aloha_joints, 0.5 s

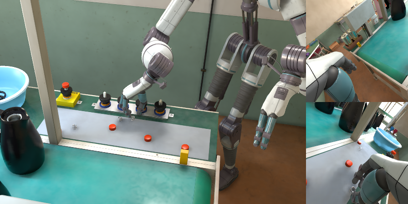R joints 45 17 -50 105 -5 -103 78, 644 -33 44, -1 1 -100, 83 -55 -1, 21, tips 22 37 154, 34 79 155, 9 79 155. L joints 14 39 27 128 34 -96 21, 516 522 251, 0 0 -100, -94 -34 0, 119, tips 21 14 152, 30 -130 154, 6 -130 154. Torso joints 513. Base. Camera 1369 933 992, -53 -61 -59, -77 64 3
[0.237, 0.681, 0.468, 2.232, 0.602, -1.679, 0.370, 1.00, 0.021, 0.014, 0.152, 0.030, -0.130, 0.154, 0.006, -0.130, 0.154, 0.782, 0.304, -0.867, 1.825, -0.086, -1.793, 1.367, 0.18, 0.022, 0.037, 0.154, 0.034, 0.079, 0.155, 0.009, 0.079, 0.155, 0.513, 0.000, 0.000, 0.000]

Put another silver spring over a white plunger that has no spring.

[0.238, 0.681, 0.467, 2.231, 0.602, -1.679, 0.370, 1.00, 0.021, 0.013, 0.152, 0.030, -0.130, 0.154, 0.006, -0.130, 0.154, 0.770, 0.298, -0.869, 1.779, -0.099, -1.742, 1.375, 0.13, 0.022, 0.042, 0.154, 0.034, 0.075, 0.155, 0.009, 0.074, 0.155, 0.513, 0.000, 0.000, 0.000]
